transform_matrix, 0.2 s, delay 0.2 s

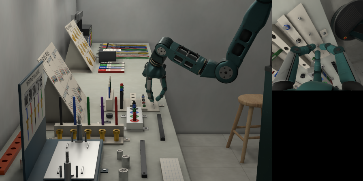R 401 288 44, 0 0 -100, -100 -8 0, 14, tips 0 -15 153, 13 8 152, -13 7 153. Base. Camera -1227 1226 564, 86 -45 -25, -46 -89 1
matrix: 0.075 -0.997 0.001 0.401 -0.997 -0.075 0.000 0.288 0.000 -0.001 -1.000 0.044; gripper: 0.014; thumb: 0.000 -0.015 0.153; index: 0.013 0.008 0.152; middle: -0.013 0.007 0.153
base: 0.000 0.000 0.000

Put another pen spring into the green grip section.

matrix: 0.075 -0.997 0.001 0.401 -0.997 -0.075 0.000 0.289 0.000 -0.001 -1.000 0.029; gripper: 0.013; thumb: 0.000 -0.014 0.153; middle: -0.012 0.006 0.153
